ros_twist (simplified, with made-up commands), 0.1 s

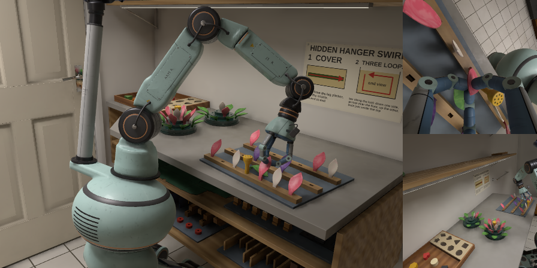R 107 -393 67, -45 13 -88, -18 95 24, 4, tips 0 -10 132, 10 6 133, -8 4 132. Base. Camera -830 -818 499, 77 55 -32, 59 -81 2

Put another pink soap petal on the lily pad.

twist: {linear: {x: -0.003, y: 0.002, z: 0.040}, angular: {x: 0.00, y: 0.00, z: 0.00}}
gripper: {position: 0.000}
thumb: {thumb_x: 0.000, thumb_y: 0.000, thumb_z: 0.000}
index: {index_x: 0.000, index_y: 0.000, index_z: 0.000}
middle: {middle_x: 0.000, middle_y: 0.000, middle_z: 0.000}
cmd_vel: {linear: {x: 0.000, y: 0.000}, angular: {z: 0.00}}
